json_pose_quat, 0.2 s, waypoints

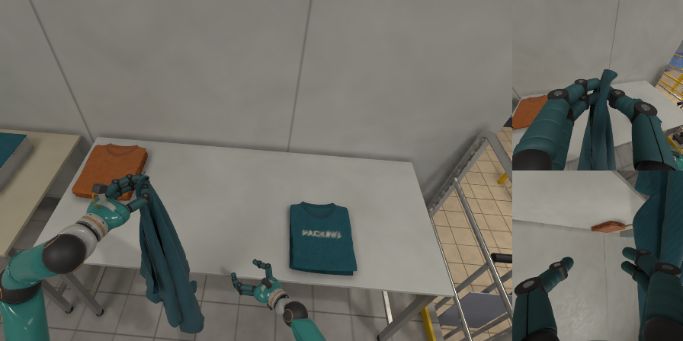R 498 -250 276, 66 67 -34, -71 71 1, 71, tips 0 -44 145, 12 43 147, -12 43 147. L 497 15 700, 94 -26 -20, -27 -96 0, 0, tips 0 14 145, 12 -4 146, -12 -2 147. Base. Camera 6 -286 1332, 67 3 -74, 8 -100 4
{"right": {"position": [0.498, -0.250, 0.276], "rotation": [0.529, -0.311, 0.758, 0.222], "gripper": 0.071, "thumb": [0.000, -0.044, 0.145], "index": [0.012, 0.043, 0.147], "middle": [-0.012, 0.043, 0.147]}, "left": {"position": [0.497, 0.015, 0.700], "rotation": [0.085, 0.769, -0.105, 0.625], "gripper": 0.000, "thumb": [0.000, 0.014, 0.145], "index": [0.012, -0.004, 0.146], "middle": [-0.012, -0.002, 0.147]}, "base": [0.000, 0.000, 0.000]}

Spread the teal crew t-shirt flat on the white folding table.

{"right": {"position": [0.498, -0.251, 0.276], "gripper": 0.070, "thumb": [0.000, -0.045, 0.145]}, "left": {"thumb": [0.000, -0.016, 0.128], "index": [0.012, 0.018, 0.133], "middle": [-0.012, 0.022, 0.132]}, "base": [0.001, 0.000, 0.000]}
